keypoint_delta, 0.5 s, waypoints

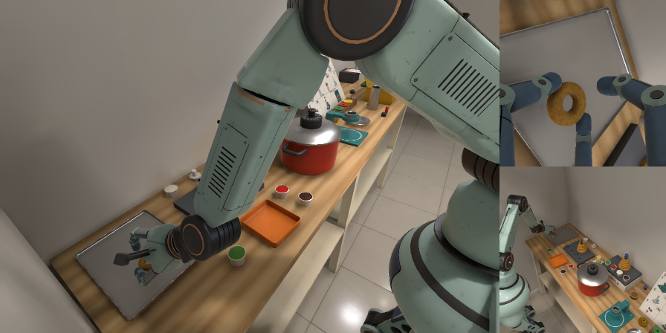R -256 468 365, -71 63 32, 10 -35 93, 45, tips 0 -33 146, 21 12 145, -29 18 147. Base. Camera 545, -3 55 83, 100 5 0

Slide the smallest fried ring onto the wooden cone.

R561439679501495518501506489t500506499i500500500m505492498 B500500500
